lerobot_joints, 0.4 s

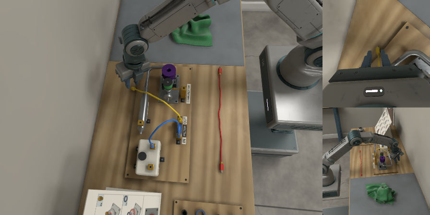R joints 7 45 24 77 -15 48 -110, 711 109 51, 21 13 -97, -77 -59 -25, 27. Torso joints 470. Camera 528 467 759, 8 -35 -93, -100 -7 -6
{"j1.pos": 6.8, "j2.pos": 45.3, "j3.pos": 24.1, "j4.pos": 77.0, "j5.pos": -15.5, "j6.pos": 47.7, "j7.pos": -109.8, "grip.pos": 24, "t1.pos": 469.8}

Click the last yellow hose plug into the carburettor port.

{"j1.pos": 5.2, "j2.pos": 50.5, "j3.pos": 25.4, "j4.pos": 68.1, "j5.pos": -18.2, "j6.pos": 59.4, "j7.pos": -118.9, "grip.pos": 24, "t1.pos": 469.8}
